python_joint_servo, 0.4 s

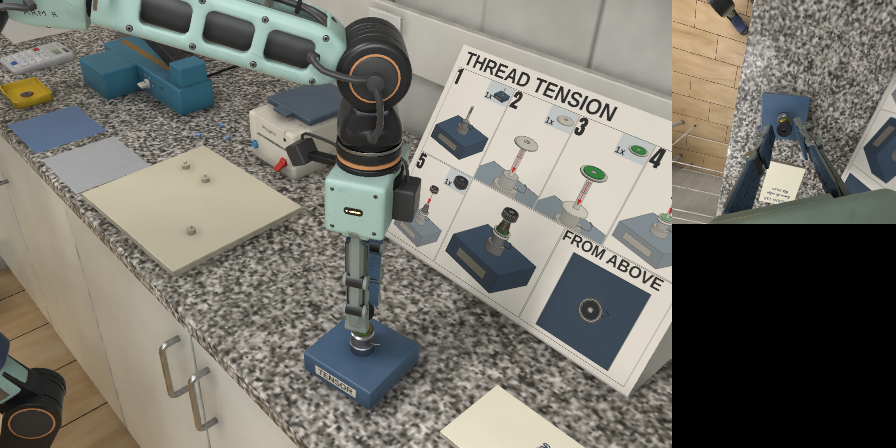R joints 30 64 29 49 -27 72 -160, 665 -213 106, -1 0 -100, 46 89 0, 35. Torso joints 379. Base. Camera 551 -778 621, 12 81 -58, 99 -15 0
arm.servo_j([0.524, 1.114, 0.505, 0.863, -0.476, 1.262, -2.792])
arm.gripper.move(0.035)
torso.move(0.379)
base.move(0.000, 0.000, 0.000)

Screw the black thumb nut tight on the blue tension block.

arm.servo_j([0.506, 1.106, 0.454, 0.863, -0.427, 1.253, -2.524])
arm.gripper.move(0.015)
